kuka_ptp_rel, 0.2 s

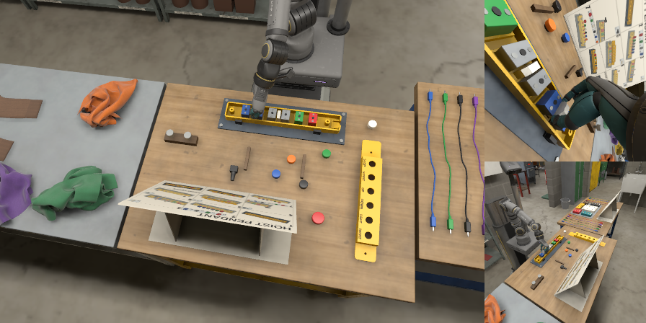R joints -41 -14 -47 131 -48 31 22, 416 -103 49, -9 -34 -94, 100 -3 -9, 17, tips 13 17 104, 13 54 105, 6 37 53. Torso joints 388. Base. Camera 988 22 1035, -37 -12 -92, -16 98 -7

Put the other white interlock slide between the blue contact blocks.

PTP_REL {A1 0.15, A2 0.34, A3 0.08, A4 0.34, A5 -0.26, A6 -0.53, A7 0.50}
GRIP(1.3)
